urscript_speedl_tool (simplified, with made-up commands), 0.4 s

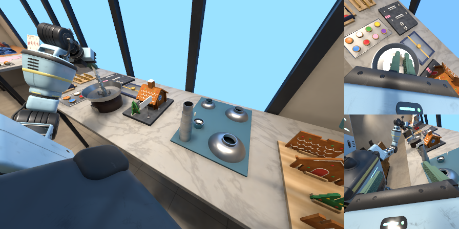R 294 127 93, -90 18 40, 44 28 85, 110. L -414 193 624, -9 69 72, 99 0 12, 11. Base. Camera 438, 0 64 77, 100 0 0

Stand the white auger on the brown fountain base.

right: speedl(in_tool([0.000, 0.000, 0.000, 0.00, 0.00, 0.00]), a=5)
right: rq_move(0)
left: speedl(in_tool([-0.002, 0.002, 0.001, 0.00, 0.01, 0.00]), a=5)
left: rq_move(164)
set_base([0.000, 0.000, 0.000])
